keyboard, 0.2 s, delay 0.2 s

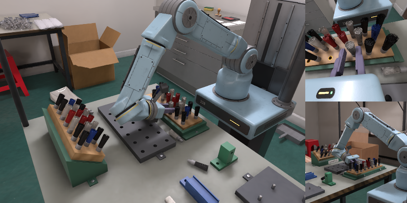R 80 452 666, 78 33 53, 57 -2 -82, 25. Base. Camera 1307, 2 53 85, 100 -3 0

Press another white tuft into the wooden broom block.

> d1 r18 s1 z39
